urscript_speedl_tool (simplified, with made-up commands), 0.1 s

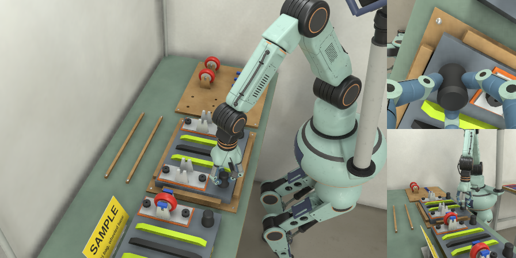R 107 1000 853, 0 100 0, -95 0 32, 24, tips 0 -19 145, 18 11 145, -17 11 146. Base. Camera 1074, 1 68 73, 100 -1 0

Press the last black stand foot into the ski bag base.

speedl(in_tool([-0.002, 0.000, 0.022, -0.13, -0.05, 0.01]), a=5)
rq_move(194)
set_thumb([0.000, 0.000, 0.000])
set_index([0.000, 0.000, 0.000])
set_middle([0.000, 0.000, 0.000])
set_base([0.000, 0.000, 0.00])
